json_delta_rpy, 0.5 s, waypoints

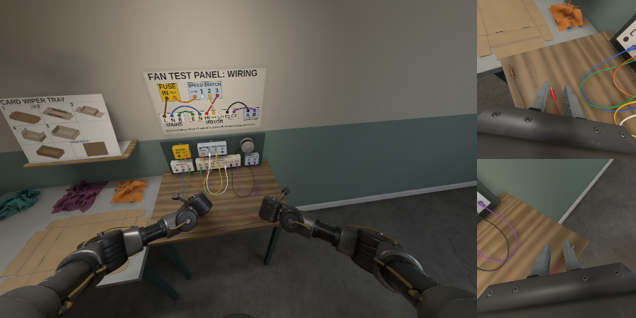R 589 -198 974, 59 -39 -70, -55 -83 0, 24. L 572 283 952, 32 63 -70, 89 -45 0, 28. Base. Head 0 40. Camera 135 0 1643, 77 0 -64, 0 -100 0

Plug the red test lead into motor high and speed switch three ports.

{"right": {"position": {"x": -5.6, "y": -16.5, "z": -65.3}, "rotation": {"roll": 0.1, "pitch": 0.4, "yaw": -34.8}, "grip": 0.25}, "left": {"position": {"x": 4.4, "y": -1.5, "z": -55.7}, "rotation": {"roll": -0.3, "pitch": 0.4, "yaw": 24.2}}, "base": {"forward": -0.2, "left": 0.0, "turn_left": 0.0}}
